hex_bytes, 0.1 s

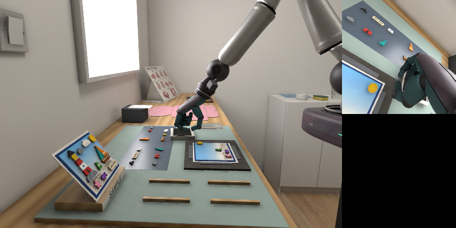R 63 249 818, 8 100 -1, -99 8 10, 3, tips 17 34 106, 19 60 108, 6 43 74, -10 40 66, -21 39 60. Base. Camera 1123, 0 22 98, 100 2 0

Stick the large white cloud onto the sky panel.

75D8EA8197DB7FA7D0F9A80081F8008007DE7F67FA8027DF8018007E88058047EE800800800
